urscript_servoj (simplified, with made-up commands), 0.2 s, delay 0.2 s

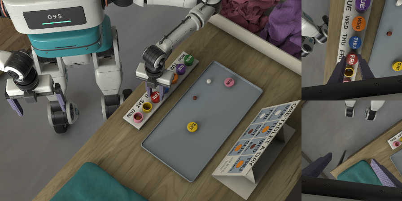R joints 120 17 -96 79 -62 98 -118, 465 -57 282, 0 0 -100, 0 100 0, 128. L joints 75 80 -80 131 85 -88 25, 327 323 52, 0 0 -100, 44 90 0, 37. Torso joints 313. Base. Camera 1179 257 1562, -48 3 -88, 11 99 -3
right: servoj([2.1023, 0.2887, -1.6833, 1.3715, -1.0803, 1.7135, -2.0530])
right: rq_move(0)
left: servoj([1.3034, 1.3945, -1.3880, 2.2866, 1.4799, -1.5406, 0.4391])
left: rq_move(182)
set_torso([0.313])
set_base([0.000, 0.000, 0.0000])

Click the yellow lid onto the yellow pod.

left: rq_move(144)
set_base([0.000, 0.000, 0.0003])
